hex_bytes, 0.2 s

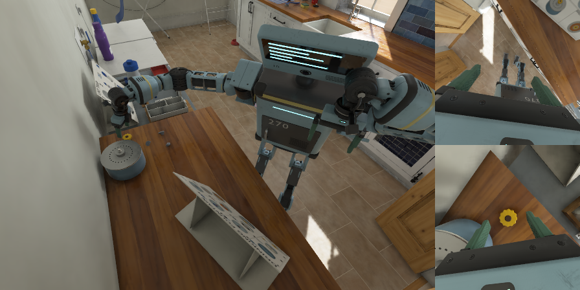R -491 792 841, -21 98 2, 16 1 99, 78. L 355 522 491, 0 100 0, -89 0 45, 110. Base. Camera 868, -1 73 68, 100 1 0

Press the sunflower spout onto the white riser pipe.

7C48018D98008008004B7800800800800800800000800800800
